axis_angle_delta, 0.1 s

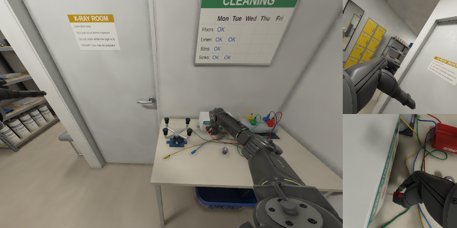R 559 -581 47, 62 14 -77, -59 -56 -58, 3, tips 12 28 105, 14 49 106, 5 38 53, -9 36 47, -18 35 43. L 578 174 494, 86 -48 -18, -51 -83 -23, 81, tips 13 10 103, 18 -89 104, 3 -89 105, -11 -90 102, -24 -88 86. Base. Head -28 33. Camera 132 -43 604, 74 -39 -55, -47 -88 0

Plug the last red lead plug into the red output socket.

right position: 0.8 -0.5 0.0; rotation: 0.00 0.02 -1.00 2.5; gripper: 0.0; thumb: 0.1 1.0 -0.3; index: 0.1 -1.1 -0.4; middle: 0.0 0.0 0.0; ring: 0.0 0.0 0.0; little: 0.1 -0.1 0.0
left position: 0.0 0.0 0.0; rotation: -1.00 0.07 -0.03 0.1
base: 0.0 0.0 0.0
head: 0.1 0.1
